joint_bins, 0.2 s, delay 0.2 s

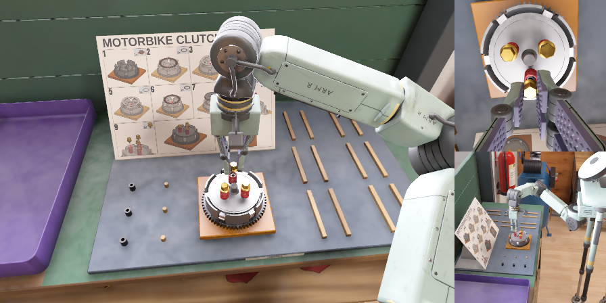R joints 40 109 -66 106 -64 106 -101, 633 127 136, 0 0 -100, 10 100 0, 13. Torso joints 580. Camera 225 178 590, 69 -7 -72, -9 -100 0

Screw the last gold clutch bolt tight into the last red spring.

128 127 127 129 126 127 128 19 128
